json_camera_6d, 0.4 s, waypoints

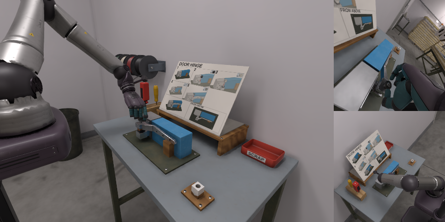R -122 44 756, 1 93 35, 61 28 -74, 15, tips 17 25 106, 17 68 107, 6 44 74, -10 40 65, -21 39 59. Base. Camera 416, -1 -94 -35
{"arm": {"position": [-0.122, 0.044, 0.756], "rotation": [0.789, -0.223, 0.573, 0.614, 0.276, -0.739], "gripper": 0.015, "thumb": [0.017, 0.025, 0.106], "index": [0.017, 0.068, 0.107], "middle": [0.006, 0.044, 0.074], "ring": [-0.010, 0.040, 0.065], "little": [-0.021, 0.039, 0.059]}, "base": [0.000, 0.000, 0.000]}

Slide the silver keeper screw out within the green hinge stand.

{"arm": {"position": [-0.122, 0.050, 0.759], "rotation": [0.781, -0.227, 0.581, 0.624, 0.275, -0.732], "gripper": 0.015, "thumb": [0.017, 0.027, 0.106], "index": [0.017, 0.066, 0.108], "middle": [0.006, 0.044, 0.075], "ring": [-0.010, 0.040, 0.066], "little": [-0.021, 0.040, 0.059]}, "base": [0.000, 0.000, 0.000]}
